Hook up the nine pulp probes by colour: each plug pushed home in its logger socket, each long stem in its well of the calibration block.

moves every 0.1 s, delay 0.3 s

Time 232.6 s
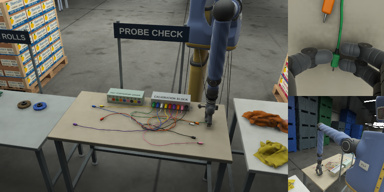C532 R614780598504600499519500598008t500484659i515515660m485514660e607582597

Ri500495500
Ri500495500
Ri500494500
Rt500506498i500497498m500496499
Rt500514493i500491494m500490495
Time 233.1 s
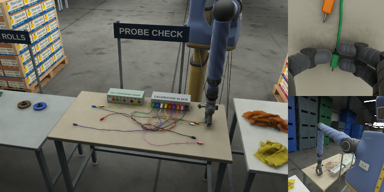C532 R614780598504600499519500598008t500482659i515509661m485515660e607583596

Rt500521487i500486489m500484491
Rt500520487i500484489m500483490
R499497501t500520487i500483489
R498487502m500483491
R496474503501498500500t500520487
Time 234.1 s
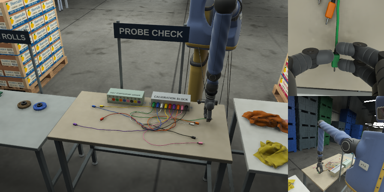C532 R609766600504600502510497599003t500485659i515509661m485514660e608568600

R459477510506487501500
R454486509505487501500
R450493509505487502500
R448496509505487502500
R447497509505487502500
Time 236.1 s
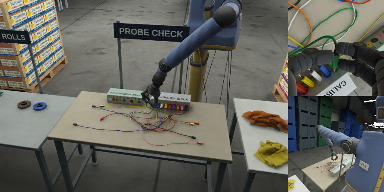C532 R502750620473591531429460558003t500485659i515509661m485514660e608594594

R450508512502487506500
R450507513502487505500
R450507513502487505500
R450508513502487506500
R451509513502487506500
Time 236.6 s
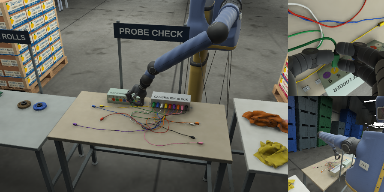C532 R473755627459587527421451537003t500485659i515509661m485514660e601617595

R455512517502487505500e482550516
R460515520502487505500
R472517520501489505500e484535516
R482513518500492504500e486519513
R492507511500495503500e490510508
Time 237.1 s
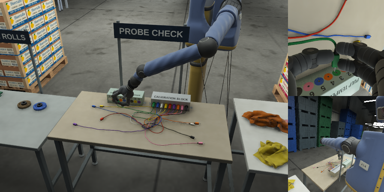C532 R447762635446582520419443515003t500485659i515509661m485514660e591642602

hold
R502498501
hold
hold
hold
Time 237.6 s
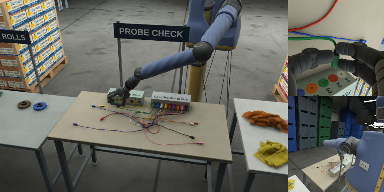C532 R442766639442580516420440508003t500485659i515509661m485514660e588646605

R501498500
R502498500
hold
hold
hold
R502502507498501500500
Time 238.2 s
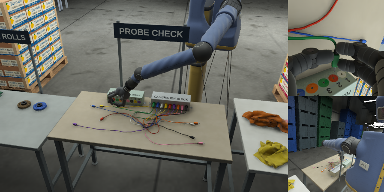C532 R442766639442580516420440509003t500485659i515509661m485514660e588645605

R504507514497503501500e492504505
R504510519497503501500
R504509519497503501500
R505510518496503501500
R504507515497502501500
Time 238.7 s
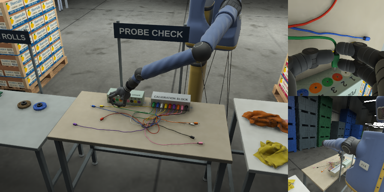C532 R443769644442580515421440513003t500485659i515509661m485514660e586646606

R503503509
hold
hold
R502498506502501500500
R503498511503502499500
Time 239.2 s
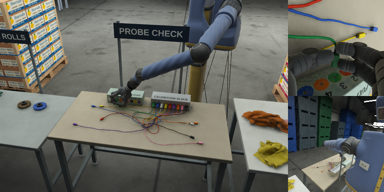C532 R444773650441580513422440517003t500485659i515509661m485514660e585648607

R503498512
R502498510501500500500
R502499508
R503499508
hold
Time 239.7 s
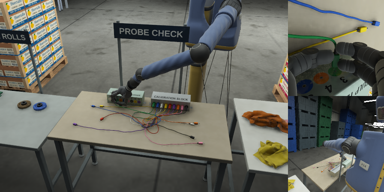C532 R445773654442580516422440517003t500485659i515509661m485514660e585649608

hold
hold
R502498506
R503498509
R503499511
R503499512
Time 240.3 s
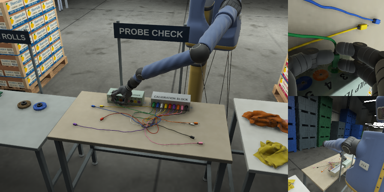C532 R445773655442580516422440516003t500485659i515509661m485514660e585649608

R503498509
hold
hold
R502499505t500518488i500485489m500484491
R501499501t500508494i500496494m500493495
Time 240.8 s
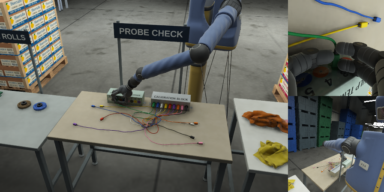C532 R445773657442580516422440516003t500485659i515508661m485514660e585649608

Rt500496499i500509498m500504499
Rt500491500i500514499m500508500
Rt500490501i500515500m500509500
R501498501t500492501i500509501m500509501
Rt500497500m500508501
R502496501t500500501i500500501m500506501
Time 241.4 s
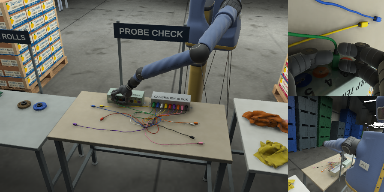C532 R445773657442580517422440516014t500480658i515517659m485517659e585649608

R505489497t500501500i500499500
R509480491500501500500m500502501
R515475485499504499500m500499501
R520474482499508497500m500497500
R527474477498512496500m500496499
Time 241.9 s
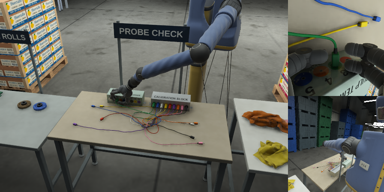C532 R446771656442580517422440516026t500476659i515523660m485526660e587645606

R534475475497515495500
R541483476496517495500
R546491479496517496500m500499500
R549497481495517496500
R550500483494517497500
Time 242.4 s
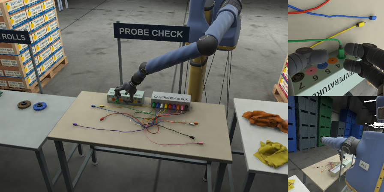C532 R460758644451584524423445534024t500476658i515522660m485523660e595627598

R550502484494517497500
R551502483494516497500
R551502484493516497500
R551502484493517497500
R550502484494517497500
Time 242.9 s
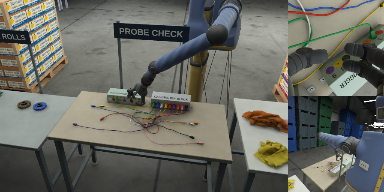C532 R487758634464589528436454561024t500476658i515522660m485522660e605611593

R550502484494516496500e506478500
R550502484494516496500
R550502484494516497500
R550502485494516497500
R550502484493516497500
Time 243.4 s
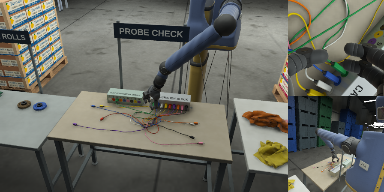C532 R514760625477594526456466583024t500476658i515522660m485522660e611596592

R550502484493516497500
R550502485494516497500
R550502484494516497500
R549502485494516497500
R550502485493516497500
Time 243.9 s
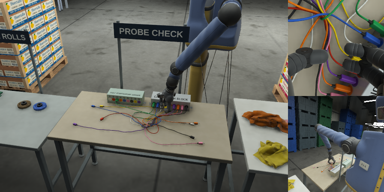C532 R542761615488597520482478596024t500476658i515522660m485522660e615583593

R550502485493516497500
R550502485494516497500
R550502485494516497500
R549502485493516497500
R548503486493516497500
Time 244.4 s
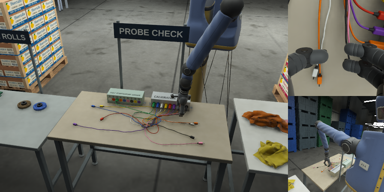C532 R569763606497599510512490599024t500476658i515522660m485522660e616574596

R540502488495513497500
R530501491496509498500
R516500495498505499500
hold
hold
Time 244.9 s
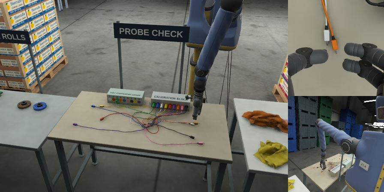C532 R594765598503600500538499592024t500476658i515522660m485522660e615569598

hold
hold
R500498502
R500501502499498500500
R499505502499494500500
